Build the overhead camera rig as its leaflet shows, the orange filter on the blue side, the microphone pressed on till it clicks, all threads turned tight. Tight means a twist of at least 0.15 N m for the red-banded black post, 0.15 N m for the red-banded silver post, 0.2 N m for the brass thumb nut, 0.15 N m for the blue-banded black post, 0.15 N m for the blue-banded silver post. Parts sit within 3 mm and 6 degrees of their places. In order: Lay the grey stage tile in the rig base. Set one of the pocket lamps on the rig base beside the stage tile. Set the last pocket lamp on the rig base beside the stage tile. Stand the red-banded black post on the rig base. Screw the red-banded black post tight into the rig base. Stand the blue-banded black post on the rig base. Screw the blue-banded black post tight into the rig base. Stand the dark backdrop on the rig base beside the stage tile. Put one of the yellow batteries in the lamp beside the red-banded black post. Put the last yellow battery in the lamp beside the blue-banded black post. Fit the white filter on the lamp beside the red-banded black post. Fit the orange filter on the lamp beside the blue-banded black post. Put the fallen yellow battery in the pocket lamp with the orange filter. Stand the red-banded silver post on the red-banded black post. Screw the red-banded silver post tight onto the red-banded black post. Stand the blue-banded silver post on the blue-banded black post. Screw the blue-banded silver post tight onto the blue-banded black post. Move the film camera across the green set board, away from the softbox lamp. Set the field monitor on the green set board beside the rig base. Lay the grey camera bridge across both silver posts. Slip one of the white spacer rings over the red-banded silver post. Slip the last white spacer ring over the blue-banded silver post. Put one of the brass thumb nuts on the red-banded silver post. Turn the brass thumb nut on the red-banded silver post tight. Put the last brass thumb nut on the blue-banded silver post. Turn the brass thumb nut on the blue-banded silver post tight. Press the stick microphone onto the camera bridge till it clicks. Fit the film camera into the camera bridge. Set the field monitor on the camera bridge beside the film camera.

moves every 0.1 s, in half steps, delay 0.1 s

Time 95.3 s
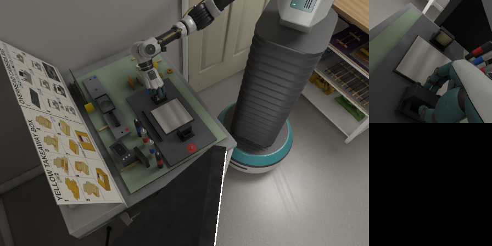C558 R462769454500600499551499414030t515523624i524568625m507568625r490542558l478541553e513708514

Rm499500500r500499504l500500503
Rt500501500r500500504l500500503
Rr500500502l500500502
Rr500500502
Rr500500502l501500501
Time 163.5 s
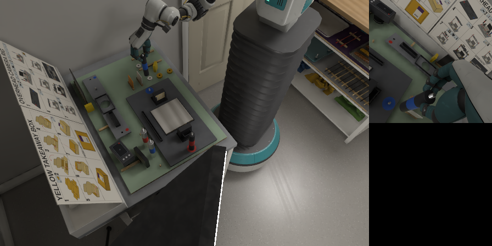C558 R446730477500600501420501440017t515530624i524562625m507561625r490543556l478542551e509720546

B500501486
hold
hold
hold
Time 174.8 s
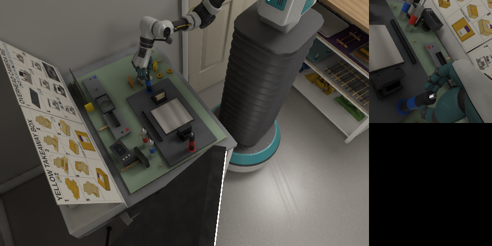C558 R448753468500600501468501405027t514526624i524568625m506568625r490540563l478540557e517725538

R502496501498384499500r500500502
R501496498500384497500t500501500i500499500r500501502l501499501
R504494498498402499500t500505500i500496500m500496500
R506494499500430500500i500496500
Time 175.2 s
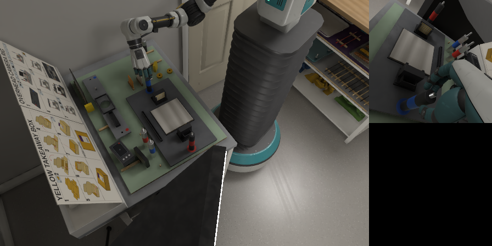C558 R448753468500600500545500411026t515526624i524567625m506568625r490540565l479539559e504715530

R505496504500472500500t500499500i500496500m500496500
R503496502500508500500t500502499i500499500m500501500
R503498502500550500500t500508498i500498499m500499499r500500498l500501499
R502498501503586500500t501513497i499496499m500497499r500500497l500500497
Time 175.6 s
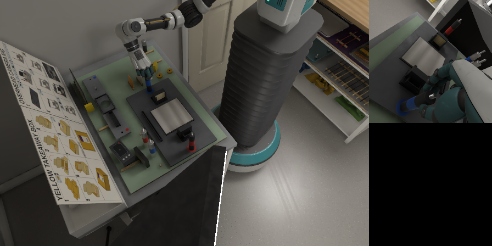C558 R448752468500600499556500417021t515528624i524564625m506565625r490541566l479539559e500711523

R504496501501608498500t501508498i499497499m500498499l501500497
R504496498500614500500t502508498i499496499m500497499r500500497l501500497
R504496498499616502500t502509497i499494498m500496498r500500497
R504496498499616502500l500500498
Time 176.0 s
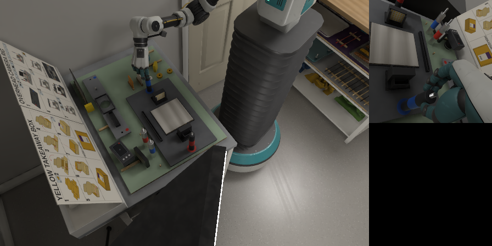C558 R448753468501600500487500401019t514530624i524564625m506565624r491540562l479539556e509720538

R502496497500616500500t502510497i499493498m499495498r499500497l500500498
R501496498500616500500l500500498
R501496498502616501500t503511498m500495499r500501497l500501498
R501496498502618501500
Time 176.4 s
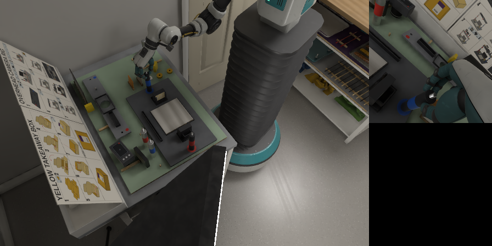C558 R449753468501600499420500439018t514530623i524563625m506564624r490540559l479539553e524729533

R501496498503622500500
R503496500503622500500r499501499l500501499
R503496500504622498500
R501498498504624498500
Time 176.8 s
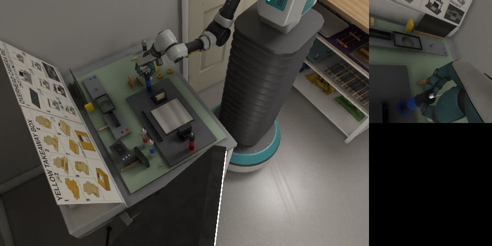C558 R449753468500600499401500517018t515530624i524563625m506563624r490542557l478541552e533731513

R501496498503618500500t501508498i499495499m500497499r500501499l500501499
R503496500502604501500
R503496502502572501500t502506498i499497499m500498499
R502496501501508498500t501502500i500499500m500499500l500499501
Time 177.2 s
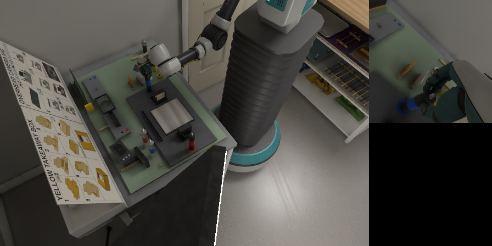C558 R448753468499600500441500581018t514530624i524563625m506563624r490542556l478542551e528721497

R502496501501448498500t500499500i500502500m500501500r500499501
R504496501500406500500t500497500i500504500m500504500
R504498501500388500500
R504498501499378502500m500502500
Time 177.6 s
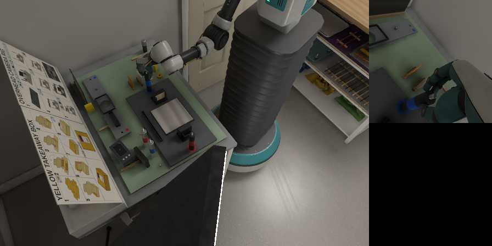C558 R449753468500600500415500553024t515527624i524566625m506566624r490541557l478541552e530724500

R502496501499378502500t500499500i500501500r500500502l501499502
R503496500499378502500i500501500m500501500r500499506l501499503
R501496498499380502500m500501501
R504496498500382500500i500501500r500500503l501499505
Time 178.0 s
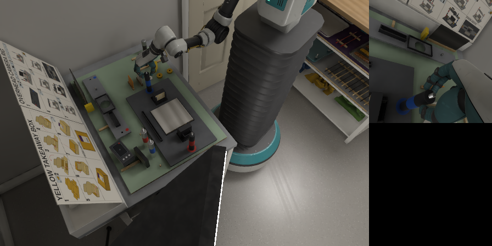C558 R448753468500600501404500473027t515526624i524567625m506568625r490541561l478540554e532731518

R504496498498382499500r500500502
R504496498498384499500r500500502l500500504
R503496500498384499500r500500502l500500502
R501494498498386499500r500500502
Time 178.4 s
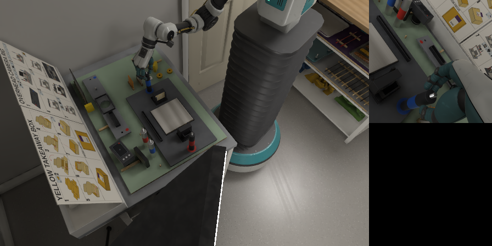C558 R449753468499600501454501411027t515526624i524568625m506568625r490540564l479539559e520727537

R500494500497386498500
R501494498498384496500
R501494498500386497500t500503500i500497500m500496500
R502494497498406499500t500505500i500496500m500495500
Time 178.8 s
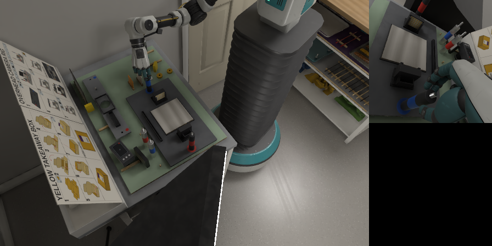C558 R448753468500600500530500405027t515526624i524568625m506568625r490540566l479539560e506717534

R504494498498436499500i500496500
R504496501500466500500i500499500m500499499
R504496501500486500500t500507498i499498499m500498498r500500499l500500499
Rt501512497i499496499m500495498r500500497l501500497
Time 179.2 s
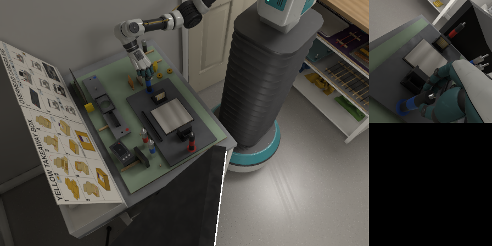C558 R448753468500600500565500424021t515528625i524564625m506564625r490540566l479539559e500710521

Rt501512496
Rt501512497i500495499m500494499r500500497l501501497
Rm499493498r500500497l501500497
R504494501500502500500t500512497l500500498
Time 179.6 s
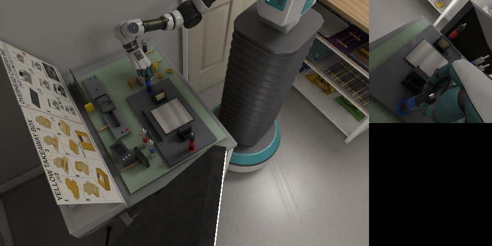C558 R448753468500600500565500424018t516530624i524563625m507563625r490540562l479539556e500709520

R504496501500514500500m500494498r500500497l500500498
R503496500500530500500
R503496500502560501500r500501497l500501498
R503496500502590501500
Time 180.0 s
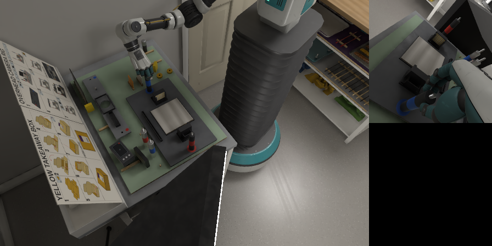C558 R448753468500600500554500416018t515530624i524563625m507563625r490540559l479539553e501711523

R504496501500610500500
R504496501500614500500t501511497i499497499m499495498r499501499l500501499
R503496500500616500500
R503496500500616500500t502510497r500501499l500501499
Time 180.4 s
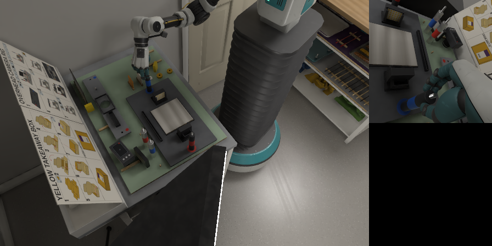C558 R449753468500600500484501401018t515530624i524563625m506564625r490542557l478541552e510720538

R503496500499616502500i499496499r500501499
R501496498502618501500t502511497m500493498
R501496498502618501500t501512497i499495499r500501499
R501496498503620500500i499494498m500493497
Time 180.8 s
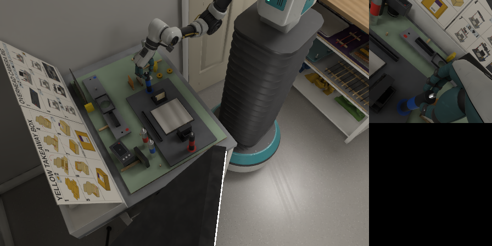C558 R449753468500600499418500443018t516530624i524563625m506563625r490542556l478542551e525730533

R503496500503622500500
R503496500503624500500t501512497i499496499m500494498
R503496500503624500500t501511497
R503496500503620500500
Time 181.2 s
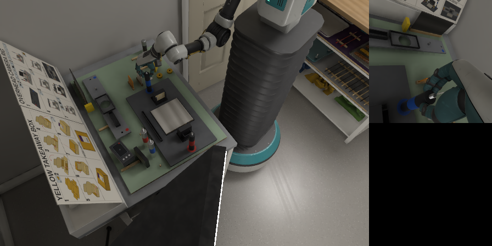C558 R448753468500600499403500522018t515530624i523563625m506563625r490543556l478542551e534730512

R503496500503614500500
R502496501503600500500t501510497m500495498
R503496502500558500500t500506499i500498500m500497499
R503494502500496500500t500501500i500499500m500499500
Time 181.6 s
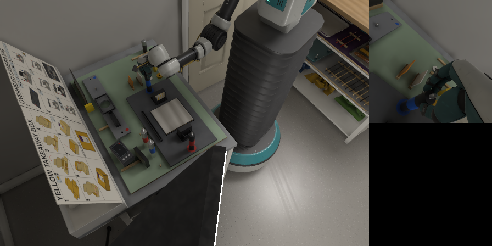C558 R448753468500600501443499582018t515529624i523563625m506563625r490543556l478542551e527721496

R504496501498438499500t500498500i500502500m500502500
R504496501500400500500t500497500i500505500m500504500
R504496501499384502500t500497500m500504500
R503496500499378502500m500504500r500499501l500500501
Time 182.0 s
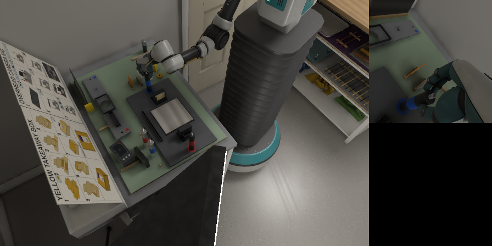C558 R449752468500600500413500549025t515526625i523566625m506566625r490543556l478542551e531725501

R501498498499380502500m500502500r500498504l500500503
R501498498500378500500l500499503
R503496500500378500500t499500500r500499506l501498505
R503494500499380502500r500499505l500499503
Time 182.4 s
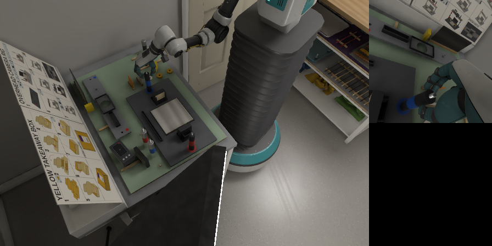C558 R449753468500600501405500468028t516525625i523568625m506568625r490541559l478541554e532731519

R503496500497384500500r500500504
R503496500498384499500r500500502l500500502
R501496498498384499500r500500502
R501496498498384499500
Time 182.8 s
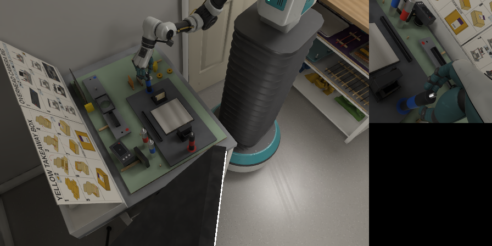C558 R449753468499600501457500410028t515525625i523568625m506568625r490540564l478540558e519726537

R501496498500384497500l501500501
R501494498500384497500
R501494498500388497500t500506500i500495500m500495500l501499501
R503496500498412499500
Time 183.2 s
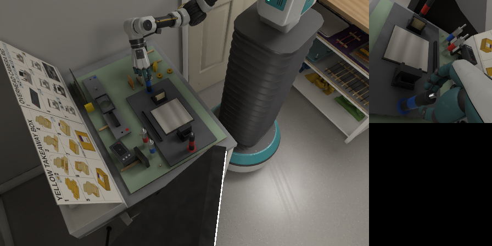C558 R448753468500600501534501406028t515525625i523568625m506568625r490540566l479540559e505717533

R504498498498444499500t500504499i500499500m500498499
R504498501500486500500t501508498i500498499m500498499r500500499l500500499
R504496501500524500500t501512496i499496498m500496498r500500497l500500497
R504496501500566500500t501514496i499495498m500495498
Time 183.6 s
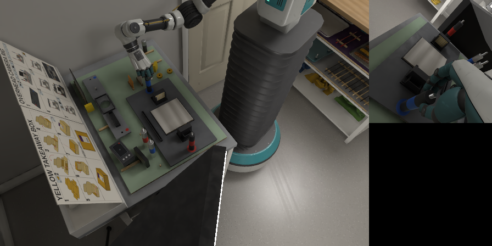C558 R448753468500600500560500420020t515529625i524564625m506564625r490540565l479539559e500710522

R503496500500598500500i499495499r500500497l501500497
R504496498500612500500m499495498r500500497
R504496498500616500500r500500497l501501498
R504496498500616500500r500500497l500500498
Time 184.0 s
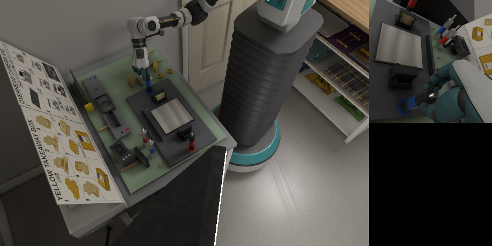C558 R448753468500600500500500400018t515530624i523564625m506564625r490540561l479539555e507718536

R502496497499618502500
R502496497500616503500r500501497l500501498
R501496498502616501500
R501496498502618501500
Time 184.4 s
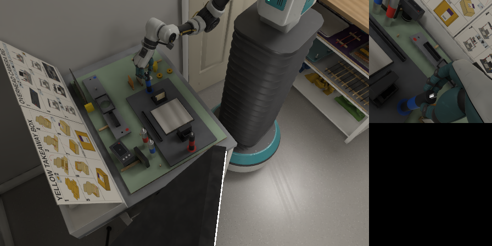C558 R449753468500600499428500430018t514530624i523563625m506564624r491541558l479540553e522728535

R501496498503620500500t503512497r499501499l500501499
R501496498503622500500
R501496498503624500500
R501496498503624500500r500501499l500501499
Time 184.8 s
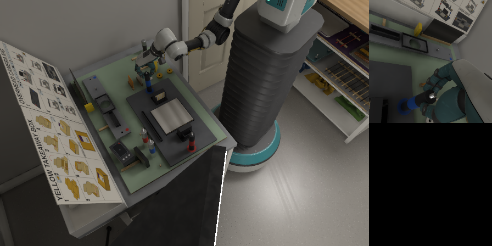C558 R449753468500600499400500505018t515530624i523564625m506564624r490542557l479541551e533731516

R501496498503622500500
R503496500503612500500
R503494500503598500500
R503494500503568500500
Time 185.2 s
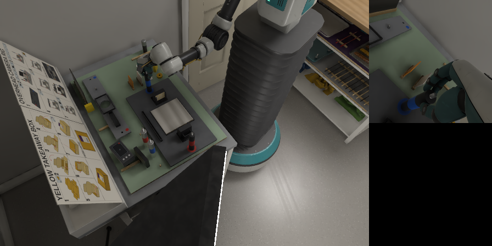C558 R449753468499600499434500575018t515530624i523563625m506563624r490542556l478542551e529723498

hold
R503494502501508498500
hold
hold
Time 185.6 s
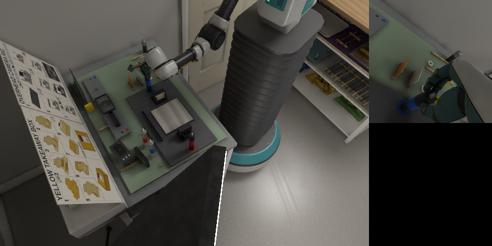C558 R448753468499600500451500587018t515530624i523563625m506563624r490542556l478542551e525718493

R503496500501470498500t501509498i500496499m500497499r500501500
R503496500501436498500t500503500i500499500m500499500r500501500
R504496501500406500500t500499500i500501500m500501500r500499500
R502496501500390500500t500497500i500504500m500504500r500499500
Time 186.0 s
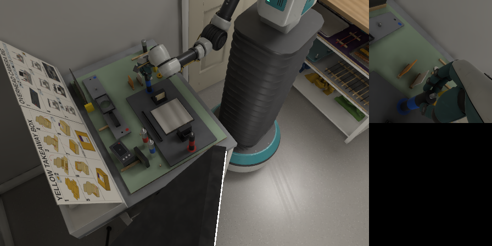C558 R448753468500600500429500571019t515529625i524564625m506564625r490543556l478542551e528721496

R502498501500382500500t499497500
R503498500500378500500m500502500
R503498500499378502500
R503496500499378502500t500499499r500499502l500499501
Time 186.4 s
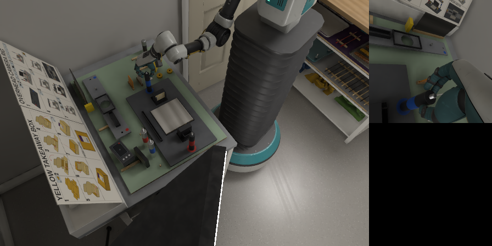C558 R448753468500600501400500497026t515526625i524567625m506567625r490542556l478542551e533730512

R503496500500380500500m500501500r500499506l501498505
R504496498498384499500t500499500r500499505l500498504
R503498500498386499500i500501500l500499505
R503498500498384499500m501500501r500500502l500499504
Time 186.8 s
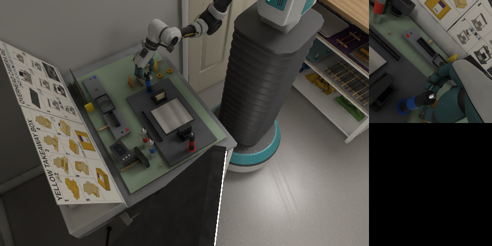C558 R448753468499600500434500425028t515525624i524568625m506568625r490541561l478540555e524729532

R503496500500384497500r500500502l501499504
R503496500500384497500r500500502l501500502
R503496500500384497500r500500502
R501496498500384497500t500502500i500499500m500498500r500500503l500500501
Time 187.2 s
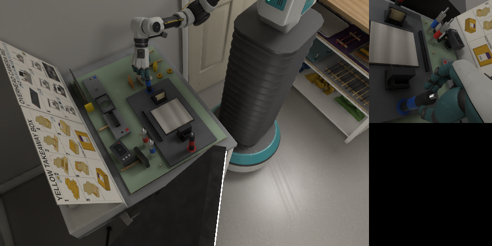C558 R449753468499600501507501400028t515525625i524568625m507568626r490541564l479539559e510720537

R503494500498400499500t500506500i500495500m500495500
R504494501498430499500
R503494502500472500500t500501500i500498500m500499500
R504494501500508500500t500505499m500499499r500500499l500500499
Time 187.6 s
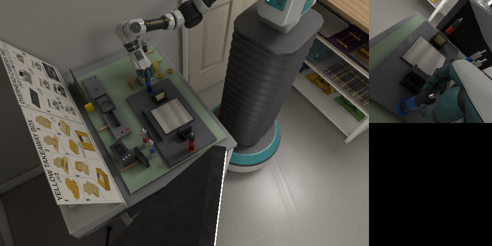C558 R448753468500600500562500422021t515528625i524564625m507564626r490540566l479539560e501711523

R503496502500550500500t501510497i499498499m500496498r500500497l500500497
R503498502501586498500t501513496i499496499m499495498l501500497
R504498501501608498500r500500497l501501497
R506496499500616500500t502512497i500494499m500493498r500500497l501501497
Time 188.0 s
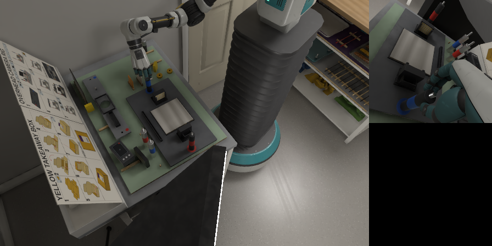C558 R448753468500600500527500404018t514531624i523564625m506564625r490540563l479539557e503715530

R504496498499618502500m500493498
R504496498499616502500i499494498r500500497l500500498
R504496498500618500500l500500498
R504496498500618500500t502511497i499496499m500494498r499500497l500500498
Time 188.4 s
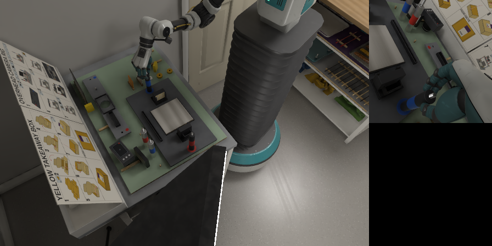C558 R448753468500600500451500413018t514530624i524563625m506563625r491540560l479540554e516725539

R503496500502620501500l500501498
R503496500502620501500t503511497r500501498
R501496498502620501500l500501499
R501496498502624501500t502510497r500501499l500501499
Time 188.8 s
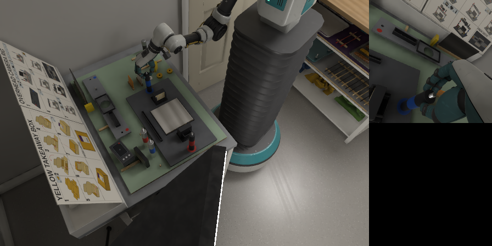C558 R449753468501600499403500476018t515530624i524564625m506563625r490541557l479541552e530731523

R501496498503624500500
R501496498503624500500m500496498r499501499
R501496498503618500500
R503496500502604501500t501512497m499495498r500502499
